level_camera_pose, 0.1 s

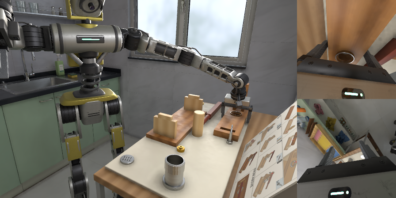R -344 76 439, 15 91 -40, -45 42 79, 76. L 451 393 900, 13 97 20, -84 0 54, 110. Camera 421, 0 31 95, 100 -1 0
R414519360515591460455542579076 L613598475513597520416500554110

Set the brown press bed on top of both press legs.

L613598475513597520416500554070
